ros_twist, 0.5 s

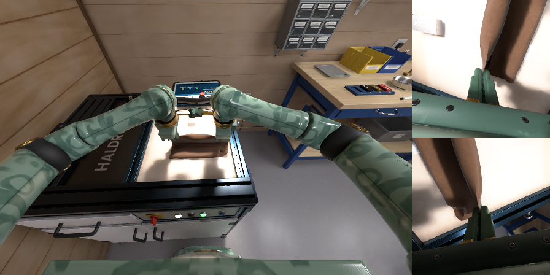R 505 -55 978, 29 0 -96, 96 -3 29, 2. L 509 123 978, 30 0 -95, -95 2 -30, 2. Base. Head 0 49. Camera 139 0 1387, 66 0 -75, 0 -100 0

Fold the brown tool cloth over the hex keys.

right_twist: {linear: {x: -0.065, y: 0.001, z: -0.010}, angular: {x: -0.01, y: -0.24, z: 0.00}}
right_gripper: {position: 0.005}
left_twist: {linear: {x: -0.064, y: 0.002, z: -0.011}, angular: {x: 0.00, y: -0.24, z: 0.00}}
left_gripper: {position: 0.000}
cmd_vel: {linear: {x: 0.000, y: 0.000}, angular: {z: 0.000}}
head: {pan: 0.00, tilt: 0.00}
